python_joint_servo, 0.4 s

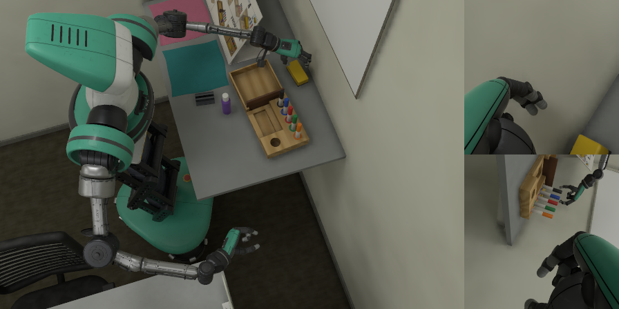R joints -4 59 -2 88 130 -54 -158, 493 -355 174, 88 22 -42, -24 97 1, 17, tips 15 24 124, 15 69 126, 6 44 74, -10 40 66, -21 39 59. L joints 19 47 -17 88 33 -40 10, 593 390 143, 33 11 -94, -94 9 -32, 65, tips 15 -7 124, 24 -87 125, 6 -87 125, -10 -40 66, -22 -39 59. Torso joints 449. Base. Camera 523 -734 1761, -8 39 -92, 99 11 -4
right.servo_j([-0.071, 1.025, -0.028, 1.542, 2.263, -0.949, -2.757])
right.gripper.move(0.017)
right.move_thumb(0.015, 0.024, 0.124)
right.move_index(0.015, 0.069, 0.126)
right.move_middle(0.006, 0.044, 0.074)
right.move_ring(-0.010, 0.040, 0.066)
right.move_little(-0.021, 0.039, 0.059)
left.servo_j([0.331, 0.819, -0.305, 1.534, 0.572, -0.701, 0.182])
left.gripper.move(0.065)
left.move_thumb(0.015, -0.007, 0.124)
left.move_index(0.024, -0.087, 0.125)
left.move_middle(0.006, -0.087, 0.125)
left.move_ring(-0.010, -0.040, 0.066)
left.move_little(-0.022, -0.039, 0.059)
torso.move(0.449)
base.move(0.000, 0.000, 0.000)

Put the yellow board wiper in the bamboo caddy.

right.move_index(0.015, 0.070, 0.126)
right.move_middle(0.006, 0.043, 0.074)
left.servo_j([0.429, 0.640, -0.247, 1.357, 0.292, -0.953, 0.510])
left.move_thumb(0.015, -0.006, 0.124)
left.move_index(0.025, -0.087, 0.125)
left.move_middle(0.006, -0.086, 0.125)
left.move_ring(-0.010, -0.040, 0.065)
left.move_little(-0.021, -0.039, 0.059)
